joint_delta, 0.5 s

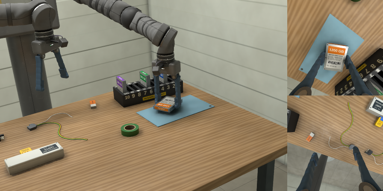R joints 88 17 -94 96 121 -104 76, 492 0 151, 0 0 -100, 59 -81 0, 124. L joints 61 31 -49 50 92 -111 -14, 667 378 34, 0 0 -100, -87 -49 0, 69. Camera 1826 -274 629, -83 40 -39, 46 89 -7

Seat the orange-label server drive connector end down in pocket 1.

L486521511519503498265485
